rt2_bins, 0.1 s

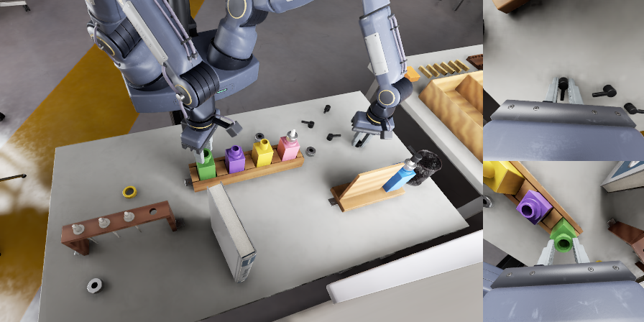R 435 -102 134, 0 0 -100, 66 -75 0, 35. L 525 421 15, 0 0 -100, -58 -81 0, 18. Base. Camera 826 -215 693, -48 28 -83, 44 90 5

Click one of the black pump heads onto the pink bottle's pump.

0 128 128 123 128 128 128 192 128 128 128 128 128 128 241 128 128 128
